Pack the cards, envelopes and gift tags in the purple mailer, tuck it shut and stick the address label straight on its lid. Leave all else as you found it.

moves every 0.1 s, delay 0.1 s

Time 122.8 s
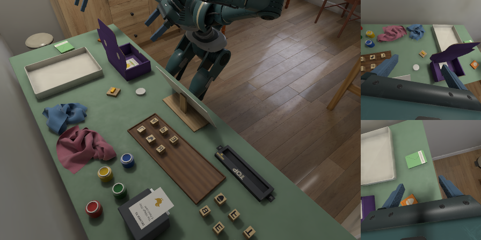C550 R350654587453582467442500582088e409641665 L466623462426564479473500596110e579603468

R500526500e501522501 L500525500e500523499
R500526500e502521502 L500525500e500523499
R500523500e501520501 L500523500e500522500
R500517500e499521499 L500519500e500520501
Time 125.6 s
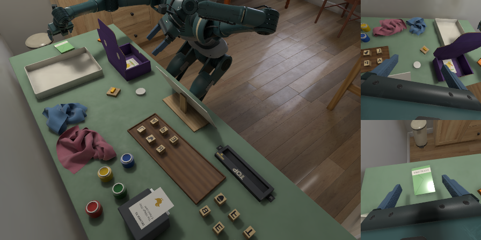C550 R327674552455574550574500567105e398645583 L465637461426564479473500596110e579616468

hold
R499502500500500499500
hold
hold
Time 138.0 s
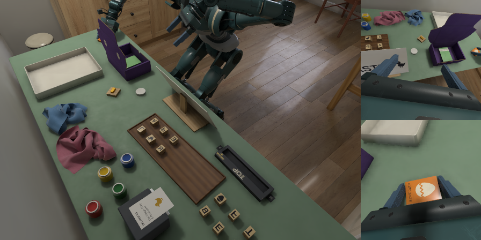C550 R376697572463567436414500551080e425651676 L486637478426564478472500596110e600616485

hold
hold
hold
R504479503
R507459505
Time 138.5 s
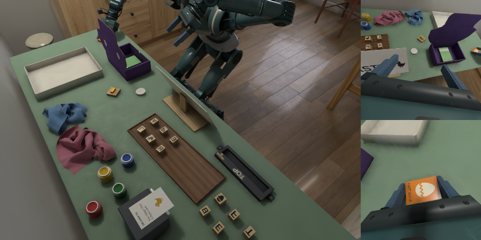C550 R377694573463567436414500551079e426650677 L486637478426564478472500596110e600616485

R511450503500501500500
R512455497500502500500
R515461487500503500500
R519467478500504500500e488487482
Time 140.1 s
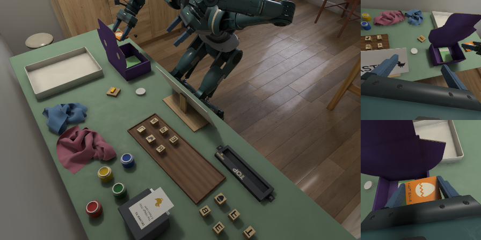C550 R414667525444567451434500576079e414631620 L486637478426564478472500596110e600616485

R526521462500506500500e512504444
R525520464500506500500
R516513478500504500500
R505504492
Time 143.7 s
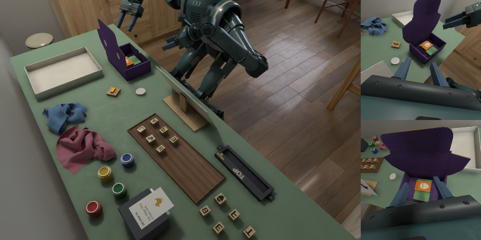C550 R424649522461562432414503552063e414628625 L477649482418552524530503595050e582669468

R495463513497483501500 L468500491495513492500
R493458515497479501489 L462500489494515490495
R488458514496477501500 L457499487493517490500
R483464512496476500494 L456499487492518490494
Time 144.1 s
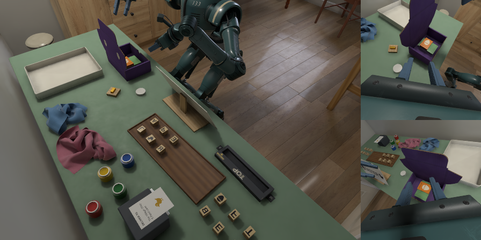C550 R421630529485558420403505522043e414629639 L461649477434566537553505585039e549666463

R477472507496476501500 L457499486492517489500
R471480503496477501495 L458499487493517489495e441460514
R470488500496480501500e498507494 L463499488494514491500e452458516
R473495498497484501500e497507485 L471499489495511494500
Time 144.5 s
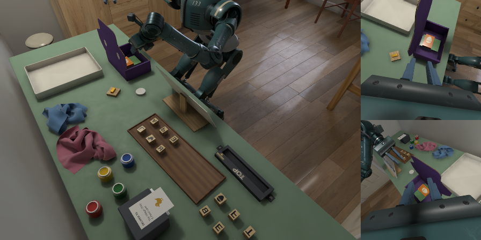C550 R410621531511553416401505490033e413633639 L443648472456578544573503568028e524651468

R475498496498486501500 L476499490495509495500
R475500495498487501495 L477500491496508495500
R472503496497485501500 L485500494497505496500
R470508496497482501500 L494500497
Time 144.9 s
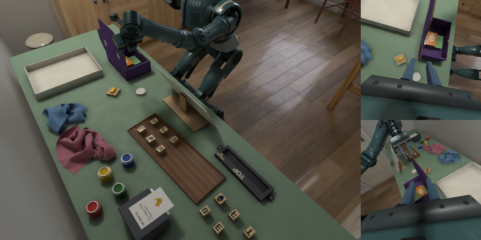C550 R399620529528551418405503469028e412636629 L435648469468584544581500558028e510637478

R476520496496479501500 L499501497
R486532498496477501500
R493530501497483500500
R497515500499492500500
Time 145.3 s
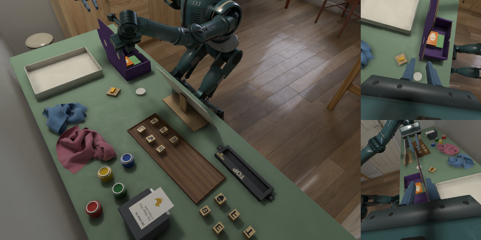C550 R392631528551547428418500442028e413638614 L434648468468584544581500559028e510637478

hold
R500500500500500501500
hold
hold
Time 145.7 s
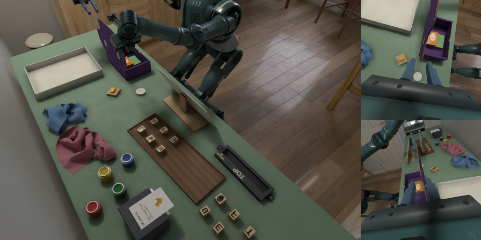C550 R392632528552547429419499441028e413638613 L435648468468584544581500559028e510637478

R506504492 L498510506
R515512480500500500497 L495526515500499501497
R519517473 L492535519
R518516475 L491533518
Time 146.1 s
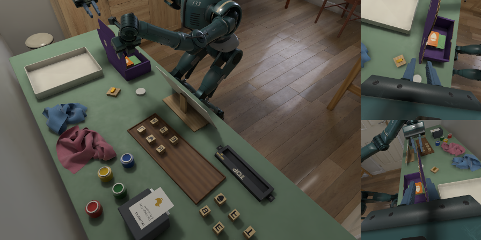C550 R395635523552547429419499441025e413640613 L433655472467584543580501560025e511643476

R515513480500500500497 L489528517500500500497
R514513482 L489527515
R510509486 L492521511
R505504493
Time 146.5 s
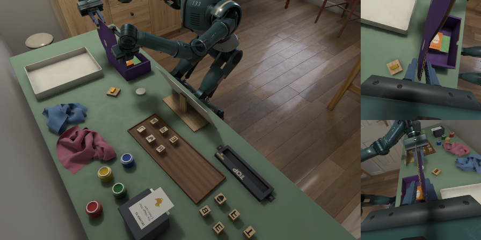C550 R402641514552547429419499441022e414645610 L428668479467584543580501560022e512654475

hold
R500500500500500500497 L500499500500500500497
hold
R500500500500500500497 L500500500500500500497
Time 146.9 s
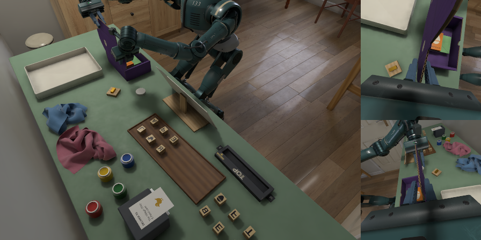C550 R402641513552547429419499441019e414645609 L428668479467584543580501560019e512654475

hold
R500500501500500500497 L500500500500500500497
hold
R500500500500500500497 L500500500500500500497
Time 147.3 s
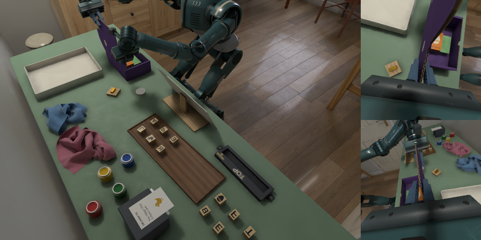C550 R402641514552547429419499441013e414645610 L428668479467584543580501560013e512654475

hold
R500500500500500500497 L500500500500500500497
hold
R500500500500500500497 L500500500500500500497
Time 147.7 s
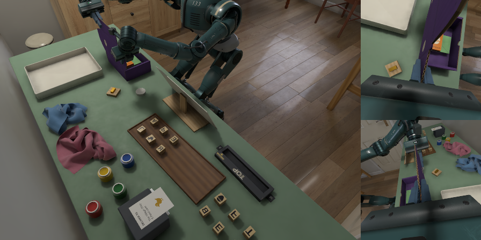C550 R402641514552547429419499441004e414645609 L428668479467584543580501560004e512654475

hold
hold
hold
R502500501494500508500
R504500502488500515507 L500500500500500500507
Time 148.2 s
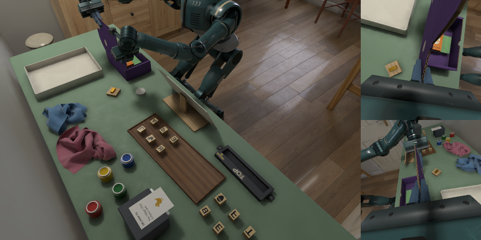C550 R402641514551547428419498441002e413646611 L428668479467584543580501560002e512654475

R504500503486499519500
R504501503486499519500
R505501503485499520500
R505502503485499520507 L500500500501500499507
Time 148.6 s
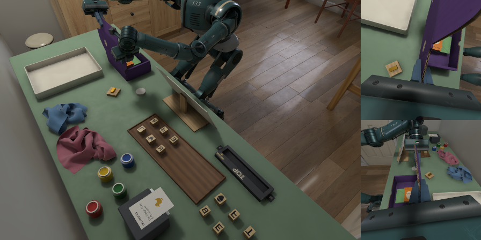C550 R404642515539544419424465445003e411652622 L428668479466584542580502560003e512654475

R504502503485499519500 L500500500501500499500
R504503503486499519500
R504503503486499519500
R504503502486499519500e502514519
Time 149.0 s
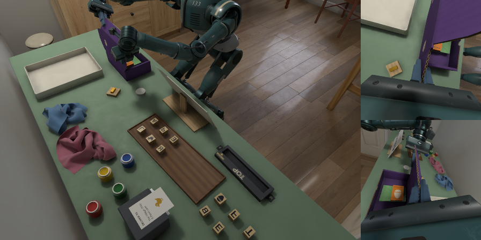C550 R405643516528537412436438454003e411657628 L428668479466584542580502560003e512654475

R503504502486499520500
R503504502486499520500
R503504502486499519500
R503504502486499519500
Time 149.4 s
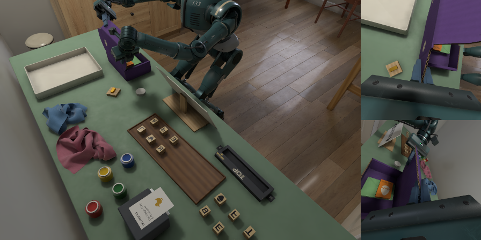C550 R406644517519525405457415469003e412663635 L428668479466584543580502560003e512654475

R502505501486499520500
R502505501486499520500
R501505501486499519500
R501505500486499519500
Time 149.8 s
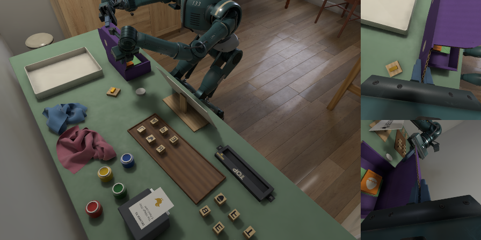C550 R407646517515510402484402488003e414672639 L428668479466584543580502560003e512654475

R501505500486500520500
R500504500487500518517
R500503500491500512500
hold
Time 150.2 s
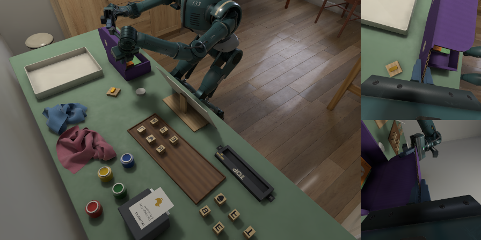C550 R407648517514494401510401508006e418683638 L428668479466584543580502560003e512654475

hold
hold
hold
R498503521
R495504540502500499500
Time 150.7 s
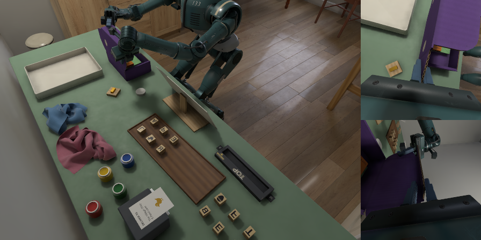C550 R407648518515491402515402511020e420686639 L428668479466584543580502560003e512654475

R491503541506501495500
R490500528511503490503
R490495516516505486500
R489494510519506483500
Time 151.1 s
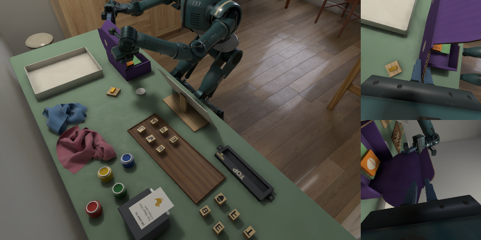C550 R404649531512498401508400503023e420681651 L428668479467584543580501560003e512654475

R488493507521507482500
R488494507521507482503
R489493507521507481500
R489493508521508481500
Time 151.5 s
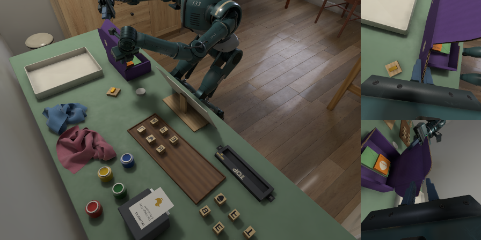C550 R399646535506524403482405475026e415665653 L428668479467584543580501560003e512654475

R490493507521508482500e492470484
R490495506520507482500e493473481
R490498503520507481500e493475475
R490502499521507481503
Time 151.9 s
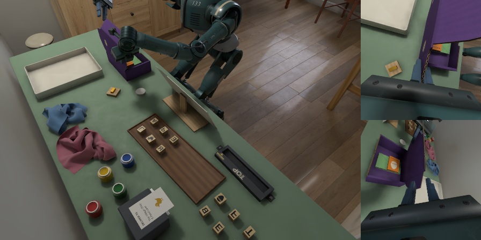C550 R395643538507554416452428450026e412651644 L428668479467584543580501560003e512654475

R490505496521507482500
R490507495521507482500
R490507495520507482500
R490506495520507482500
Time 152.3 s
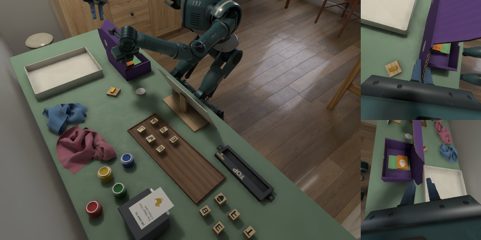C550 R391645537515572432433457440029e411644632 L428668479467584543580501560003e512654475

R490506495520507483500
R492505495519507484500
R495503497513505489500
hold
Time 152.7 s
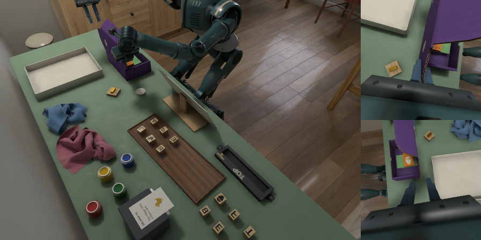C550 R387647535531583454420497440029e415634610 L428668479467584543580501560003e512654475

hold
hold
R507516493
R513531486499501501497
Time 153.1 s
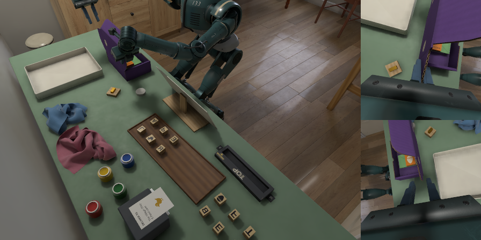C550 R387648535532584456419500441029e415633609 L428668479467584543580501560003e512654475

R514536484
R512530485
R511528485500500500497
R510526486
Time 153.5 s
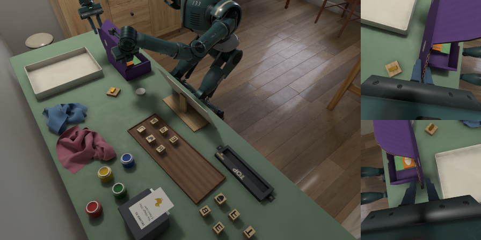C550 R393662528531584455419499442023e413644612 L428668479467584543580501560003e512654475

R506516492
R502505497
R500500500
R500500500500500500497
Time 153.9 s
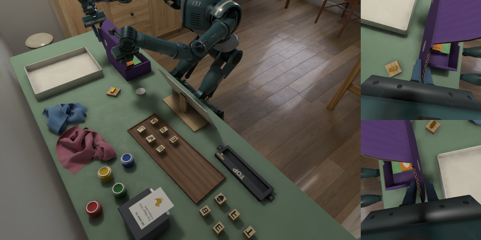C550 R395667525531584455419498442023e413646611 L428668479467584543580501560003e512654475

hold
R500500500500500500497
hold
R500500500500500500497
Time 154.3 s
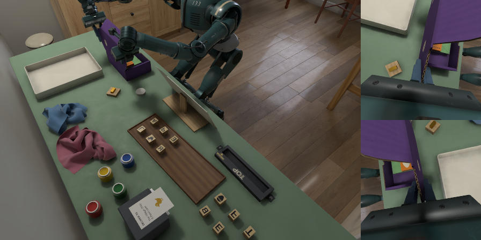C550 R395667525531584455419498442017e413646611 L428668479467584543580501560003e512654475

hold
R500500500500500500497
hold
R500500500500500500497
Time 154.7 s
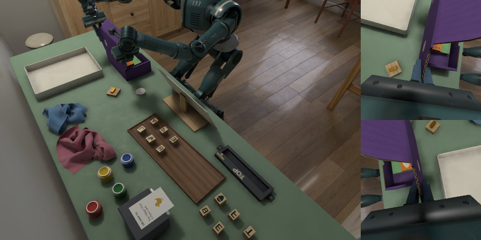C550 R395667525531584455419498442011e413646611 L428668479467584543580501560003e512654475

hold
R500500500500500500497
hold
hold
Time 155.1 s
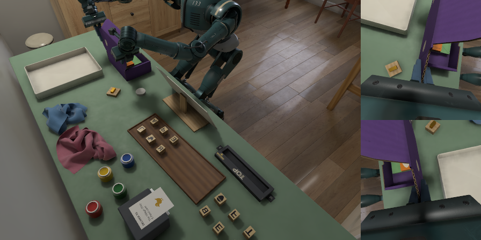C550 R395667525531584455419498442003e413646611 L428668479467584543580501560003e512654475

hold
R502500501500510500500 L501500501500490500500
R503500501500520500507 L502500502500481500500
R504500502500524500500 L503500503500477500500
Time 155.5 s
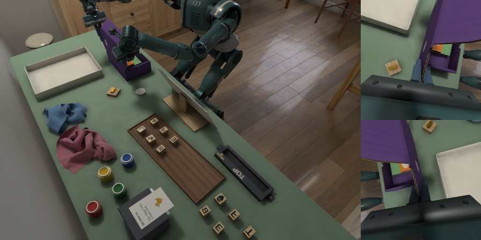C550 R395667525524584451411498454003e412647616 L428668479461584538572502570003e515656473

R503500501500524499500 L502500503500476499500
R503500501500524499500 L502500503500475499500
R504500500500524500500 L502501503500475499500
R504500500500525500500 L501501503500476500500
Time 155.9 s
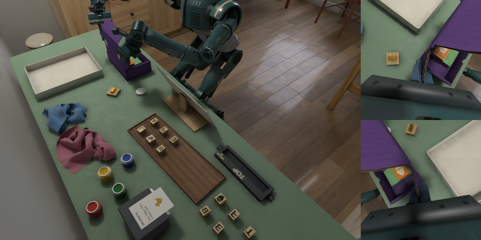C550 R397668526506583445401499487003e411647624 L429668480450583523543501590003e522660469

R504500500500525500500 L501501504500476499500e504506499
R503500499500524499500 L500501504500475499500e501503500
R503500499500524499500 L500501504500475499500
R503500498501524499500 L500501504500476499500
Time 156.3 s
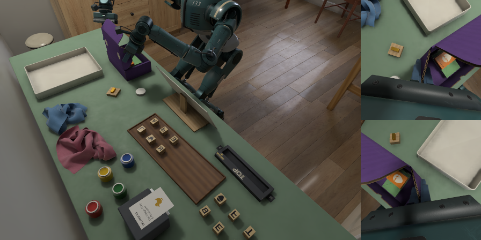C550 R398668526487583446403500522003e411645627 L430668481444583504508501600003e524661469

R503500498501524499500 L500501504500476499500
R504500498501525500500 L499501504500476499500
R504500498501525500500e502489488 L499501504500476499500
R503500497501524500500e503489484 L498501504500476499500
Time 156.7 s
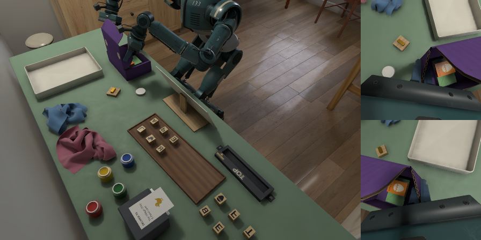C550 R399667525469583454417500555003e411641623 L430668483447583485473500596003e521660470

R502500497501524499500 L498501504500476499500
R502500496501524500500 L498501504500476499500
R502500497500523501500 L498501504499478500500
R505502500495514506500 L502503505496486506500
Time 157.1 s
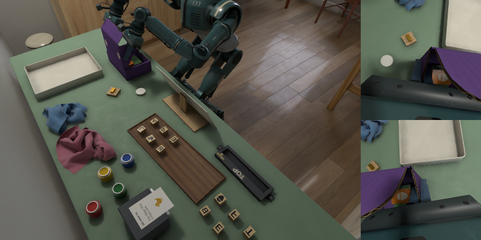C550 R400667524456583467441500580003e413638615 L429668484455583468442500581003e514658474

R508503504491505513500 L506504506491495513500
R510505505488500517500 L508506507488499516500
R509506505488500517500 L508507506488500517500
R509506505488500517500e498506510 L508508506488501516500
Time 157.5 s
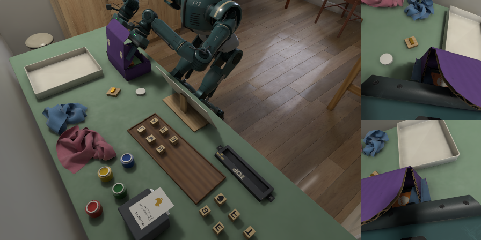C550 R403669526439568459444501583003e412639618 L431669486442568455438499578003e519662472

R509507505489500516500 L507509506488501515500
R507506504491499513500 L506508505490500513500
R505505502493499510500 L504507504492500510500
R504504501494500508500 L502506505493500508500e507491494
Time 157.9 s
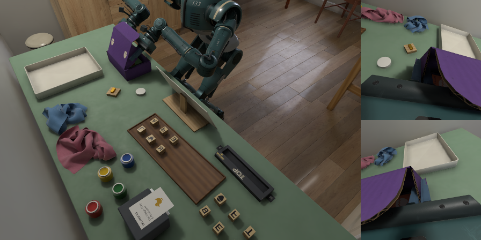C550 R406672528426544449444501583003e411644622 L435672488429544445438498579003e527669469

R504504501494500508513 L502507503494500507500e506466490
L502505502e504468492
L501504500499501500500e501485498
R500500500 L500503499500500499500
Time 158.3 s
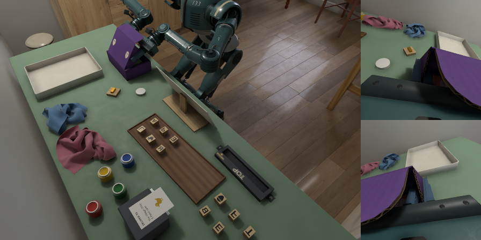C550 R407673528423536447444502583016e411646622 L435673489426535443439497579003e529660467

hold
R499500500500500500500
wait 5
R500501499
hold
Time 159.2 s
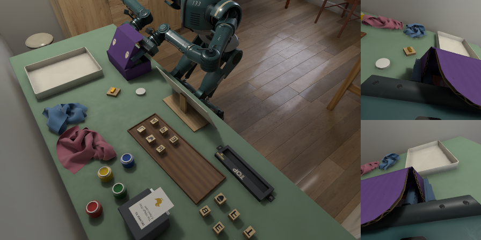C550 R407673528423536447444502583016e411646622 L435673489425535444439497579003e529659467

hold
R503500502501499499503
R517493512503496497500
R532483523506492495503
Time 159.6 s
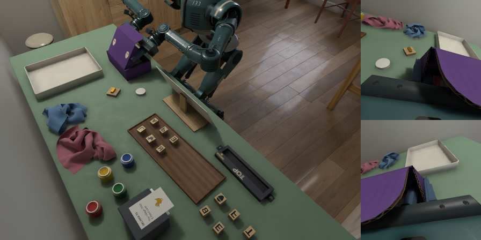C550 R408673529424538446443502582019e411646622 L435673489425535444439497579003e529659467

R534478529510488494500e502477527
R526477530513487495504
R510474529517484499500
R497471526521482503507
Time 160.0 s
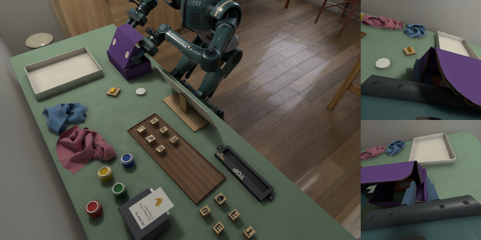C550 R420664541437551442430495571026e411638633 L435673489425535444439497579003e529659467

R493470514523481505500
R496471499524481506507
R498472490524482506500
R500473487524482506507
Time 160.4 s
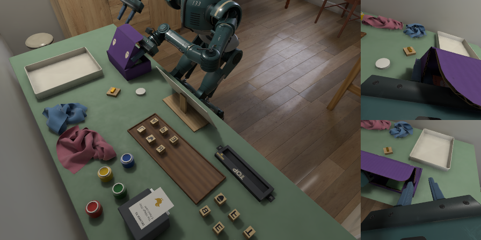C550 R418651545448566445415469543040e414629643 L435673489425535444439497579003e529659467

R502477483524481505500
R505483477523480504505
R508491469522480503500
R511498463521479502505
